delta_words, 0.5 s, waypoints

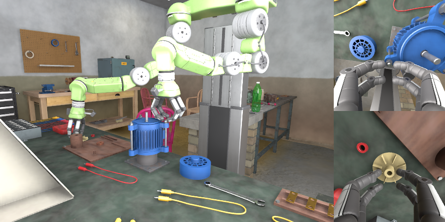R -467 331 1075, -14 99 -1, 6 0 -100, 31, tips 19 -24 147, 18 23 147, -18 24 147, -18 -24 147. L 7 183 788, 5 100 8, -84 0 54, 14, tips 18 15 131, 18 -15 131, -18 -15 131, -18 15 131. Base. Camera 356, 0 18 98, 100 -1 0

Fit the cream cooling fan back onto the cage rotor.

R left 1 tipaway 0 open 1t500500500i500500500m500501500r500499500 L close 12t500496500i500506500m500508500r500492500 B499500500
